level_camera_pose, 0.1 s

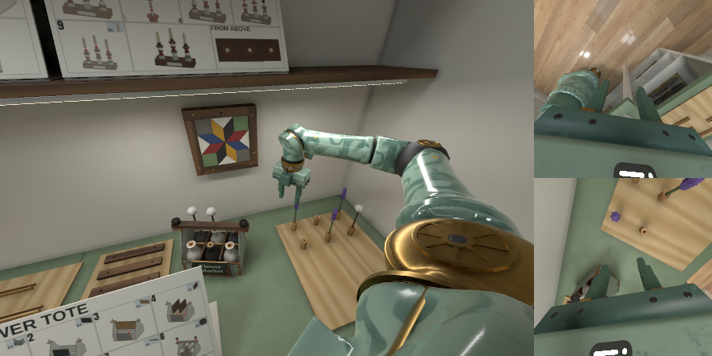R 76 416 499, -1 100 1, 84 1 -54, 48. L -606 449 -270, -1 100 0, -75 0 66, 48. Base. Head -45 34. Camera 1463, 0 56 83, 100 0 0
R519604375499600501584501446048 L348612182499600500425500566048 B500500500 E500500

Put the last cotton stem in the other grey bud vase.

R533605377500600501584501446048 L348612182499600499425500566048
